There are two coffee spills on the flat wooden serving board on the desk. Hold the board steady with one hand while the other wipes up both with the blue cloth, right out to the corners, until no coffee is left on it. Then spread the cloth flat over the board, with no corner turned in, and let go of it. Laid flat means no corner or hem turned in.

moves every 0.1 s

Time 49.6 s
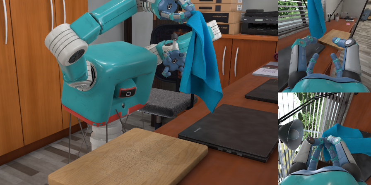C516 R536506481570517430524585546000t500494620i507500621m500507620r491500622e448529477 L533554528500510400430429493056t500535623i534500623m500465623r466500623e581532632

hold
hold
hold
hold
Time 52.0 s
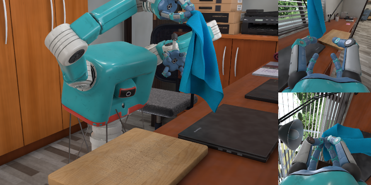C516 R536506481570517430524585546000t500494620i507500622m500507620r491500622e448529477 L533554528500510400430429493056t500535623i534500623m500465623r466500623e581532632

L498500491500502500500t500503500i503500500m500497500r497500500
L496501480499504500500t500510500i510500500m500490500r490500500
L494503467498505500500i510500500r490500500
L493504459498507500500
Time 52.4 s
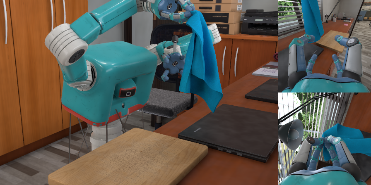C516 R536506481570517430524585546000t500494620i507500622m500507620r491500622e448529477 L532555520495509400429429497070t500542623i541500623m500459623r459500623e580535627

L492503455498508500500
L494503455498508500500
L500502458498507500500
L509502462498507501500
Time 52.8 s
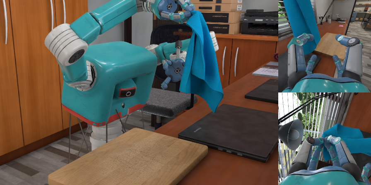C516 R536506481570517430524585546000t500494620i507500622m500507620r491500622e448529477 L531557498482506402430429508075t500545623i544500623m500456623r456500623e575543614

L516500470498506501500
L519500478498505500500
L516499484499504500500
L513499488499503500500
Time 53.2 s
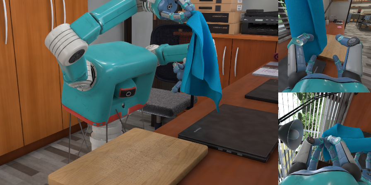C516 R536506481570517430524585546000t500494620i507500622m500506620r491500622e448529477 L538558489476504403431429514075t500545623i544500623m500456623r456500623e573550609

L509498492499502500500
L506498495
L501498498500501500500
L499498500
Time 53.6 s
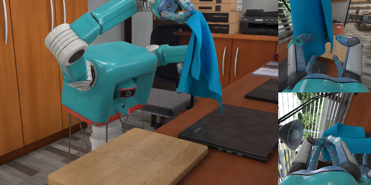C516 R536506481570517430524585546000t500494620i507500622m500506620r491500622e448529477 L541558487473504404431429516075t500545623i544500623m500456623r456500623e573552608

hold
hold
hold
hold
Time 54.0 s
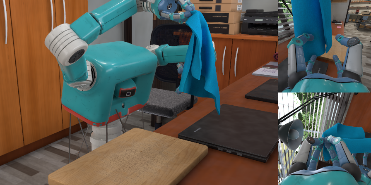C516 R536506481570517430524585546000t500494620i507500622m500506620r491500622e448529477 L541558487473504404431429516075t500545623i544500623m500456623r456500623e573552608

hold
hold
hold
hold
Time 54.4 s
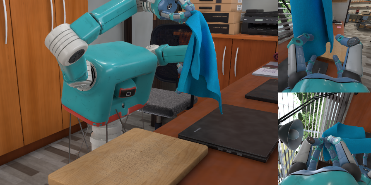C516 R536506481570517430524585546000t500494620i507500622m500506620r491500622e448529477 L541558487473504404431429516075t500545623i544500623m500456623r456500623e573552608

hold
hold
hold
hold
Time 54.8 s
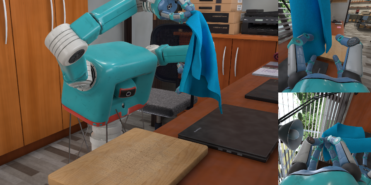C516 R536506481570517430524585546000t500494620i507500622m500506620r491500622e448529477 L541558487473504404431429516075t500545623i544500623m500456623r456500623e573552608

hold
L498499499t500495500i495500500m500505500r505500500
L497499496t500488500i488500500m500512500r512500500
L496499494t500488500i488500500m500512500r512500500
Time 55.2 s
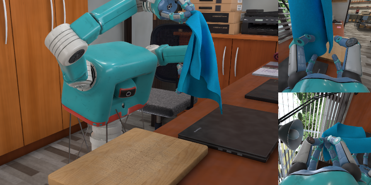C516 R536506481570517430524585546000t500494620i507500622m500506620r491500622e448529477 L540558486473504404431429516062t500537624i538500623m500462623r462500623e572553607

L496499493499501500500t500488500i488500500m500512500r512500500
L494500493t500487500i488500500m500512500r512500500
L493501493500501500500t500494500
L493501493t500490496i485500495m500514495r515500495
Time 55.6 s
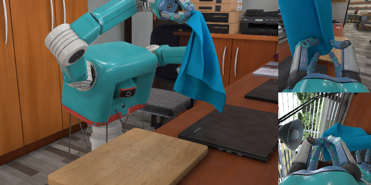C516 R536506481570517430524585546000t500494620i507500622m500506620r491500622e448529477 L538559482472503404432429518037t500525623i526500623m500475623r474500623e569554604

L493502494500501499500t500477488i468500482m500532483r532500482
L494502495t500468479i459500468m500541469r541500468
L494502497t500476484i469500476m500531476r531500476
L495501498t500489495i484500491m500517490r516500491
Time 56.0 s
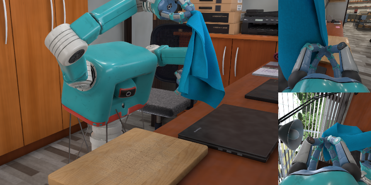C516 R536506481570517430524585546000t500494620i507500622m500506620r491500622e448529477 L535560480471503404431430518000t500507615i505500613m500494614r495500613e567556602

L496500499t500495499i491500497m500510497r509500497
L498499499500501500500t500500502i498500501m500503501r502500501
Lt500514506i516500508m500485507r483500508
Li516500507r484500507
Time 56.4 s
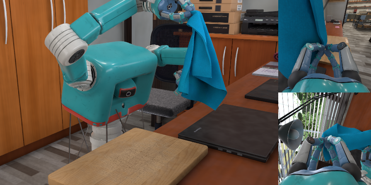C516 R536506481570517430524585546000t500494620i507500622m500506620r491500622e448529477 L535560480470503405431430519013t500514621i511500619m500488620r488500620e566556601

Lt500511504
Lm500494502
hold
hold
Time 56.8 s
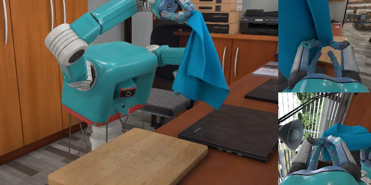C516 R536506481570517430524585546000t500494620i507500622m500506620r491500622e448529477 L535560480470503405432430519029t500522623i521500623m500479623r479500623e566556601

hold
hold
hold
hold
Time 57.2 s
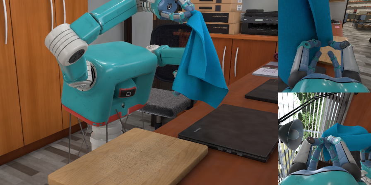C516 R536506481570517430524585546000t500494620i507500622m500506620r491500622e448529477 L535560480470503405432430519030t500522623i521500623m500479623r479500623e566556601

hold
hold
hold
hold
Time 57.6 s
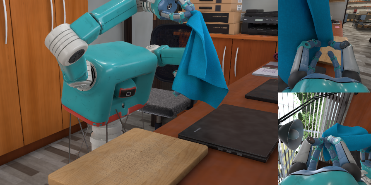C516 R536506481570517430524585546000t500494620i507500622m500506620r491500622e448529477 L535560480470503405432430519030t500522623i521500623m500479623r479500623e566556601

hold
hold
hold
hold
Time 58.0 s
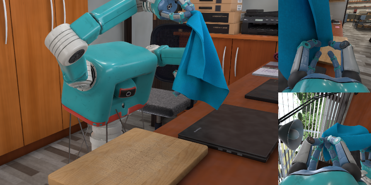C516 R536506481570517430524585546000t500494620i507500622m500506620r491500622e448529477 L535560480470503405431430519030t500522623i521500623m500479623r479500623e566556601

hold
hold
hold
hold
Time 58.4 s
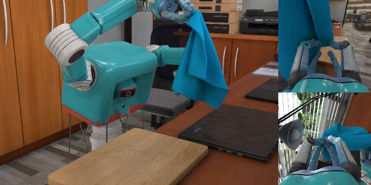C516 R536506481570517430524585546000t500494620i507500622m500506620r491500622e448529477 L535560480470503405432430519030t500522623i521500623m500479623r479500623e566556601

hold
hold
hold
hold
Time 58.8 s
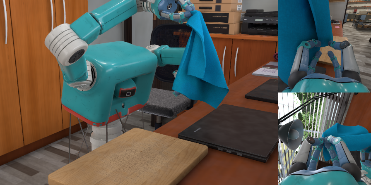C516 R536506481570517430524585546000t500494620i507500622m500506620r491500622e448529477 L535560480470503405432430519030t500522623i521500623m500479623r479500623e566556601

L501498507500499500500t500502500i502500500m500498500r498500500
L503498515500497500500t500508500i508500500m500492500r492500500
R499498501500500502500 L506498524500496500500i508500500r492500500
R499498501499499504500 L507498529500495500500
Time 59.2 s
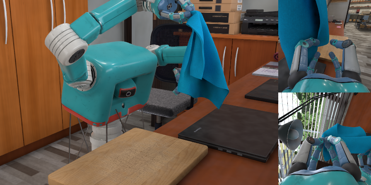C516 R536506481569518430523586546000t500494620i507500622m500506620r491500622e448528477 L536560485474503403431430516041t500528623i526500623m500474623r473500623e571554606

R500498501499498508500 L506497532500494500500
R501498500499497511500 L503496533500494500500
R501498500498497514500 L501496533500494500500
R501497500497496517500 L499495532500494500500
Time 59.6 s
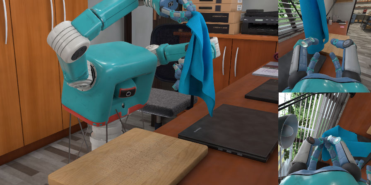C516 R536506481568529433505590544000t500494620i507500621m500507620r491500622e450527478 L538559501484503401430429509045t500530623i529500623m500471623r470500623e579549616

R501497500498496518500 L498495529500494500500
R501498499498496517500 L499496525500495500500
R501498500498497516500 L499497518500497500500
R501498500498497515500m500462461 L499498511501498500500
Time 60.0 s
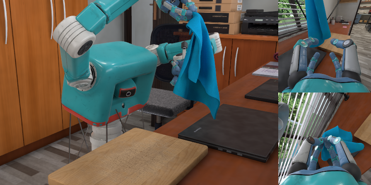C516 R537506480563542435483590541000t500494620i507500621m500507620r491500622e453523481 L538558510490503401430429505045t500530623i530500623m500471623r470500623e582545623

R501498500498497512500 L499498505
R500498500498498509500
R499498500499499507500
hold
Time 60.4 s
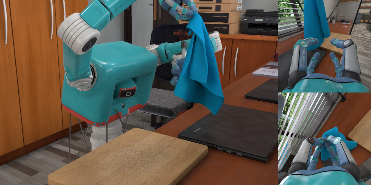C516 R537506480558550435467587537000t500494620i507500621m500507620r491500622e456521483 L538558511491504400430429504045t500530623i530500623m500471623r470500623e582543624

R499498500500500502500
hold
hold
hold
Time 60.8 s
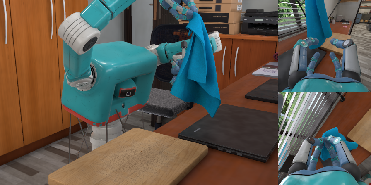C516 R537506480558550435466586537000t500494620i507500621m500507620r491500622e457521483 L538558511491504400430429504045t500530623i530500623m500471623r470500623e582543624

hold
hold
hold
hold
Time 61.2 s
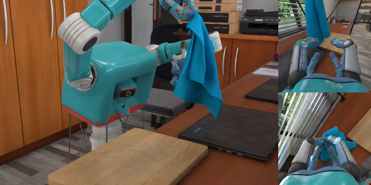C516 R537506480558550435467586537000t500494620i507500621m500507620r491500622e457521483 L538558511491504400430429504045t500530623i530500623m500471623r470500623e582543624

hold
hold
hold
hold
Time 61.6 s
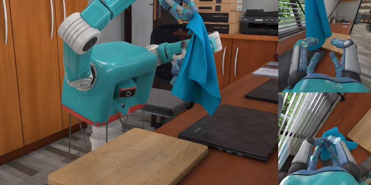C516 R537506480558550435467586537000t500494620i507500621m500507620r491500622e457521483 L538558511491504400430429504045t500530623i530500623m500471623r470500623e582543624

hold
hold
hold
hold
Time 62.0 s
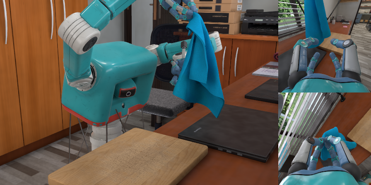C516 R537506480558550435467586537000t500494620i507500621m500507620r491500622e457521483 L538558511491504400430429504045t500530623i530500623m500471623r470500623e582543624

hold
hold
hold
hold
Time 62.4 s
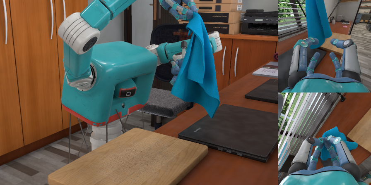C516 R537506480558550435467586537000t500494620i507500621m500507620r491500622e457521483 L538558511491504400430429504045t500530623i530500623m500471623r470500623e582543624

hold
hold
hold
hold
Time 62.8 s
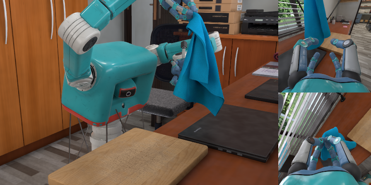C516 R537506480558550435467586537000t500494620i507500621m500507620r491500622e457521483 L538558511491504400430429504045t500530623i530500623m500471623r470500623e582543624

hold
hold
hold
hold
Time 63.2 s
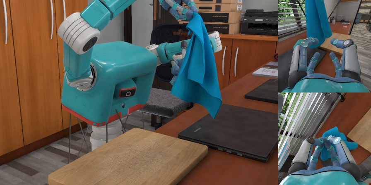C516 R537506480558550435467586537000t500494620i507500621m500507620r491500622e457521483 L538558511491504400430429504045t500530623i530500623m500471623r470500623e582543624

hold
hold
hold
hold
